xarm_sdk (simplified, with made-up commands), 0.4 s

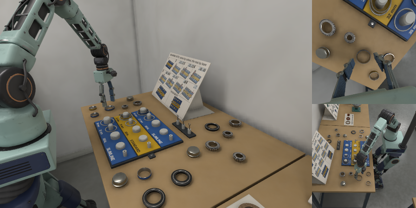R 362 412 40, 0 -1 -100, -71 -70 0, 72. Base. Camera 188 -591 435, 39 83 -40, 89 -45 -6
arm.set_servo_cartesian([362.0, 412.3, 40.3, 179.8, -0.6, -45.5])
arm.set_gripper_position(445)
base.move(0.0, 0.0, 0.0)

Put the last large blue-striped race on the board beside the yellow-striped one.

arm.set_servo_cartesian([362.6, 413.9, 33.8, 180.3, -0.3, -45.5])
base.move(0.1, 0.0, 0.0)
